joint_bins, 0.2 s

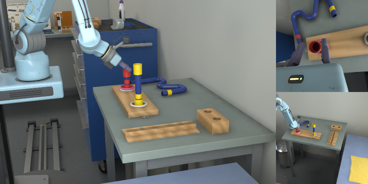R joints 52 31 4 134 -46 -46 -153, 445 -273 114, 76 -1 -64, -2 -100 -1, 50. Torso joints 505. Base. Camera 141 -1644 461, 23 92 -30, 97 -25 -3

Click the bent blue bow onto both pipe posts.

131 126 139 113 93 144 166 127 128 128 128 128
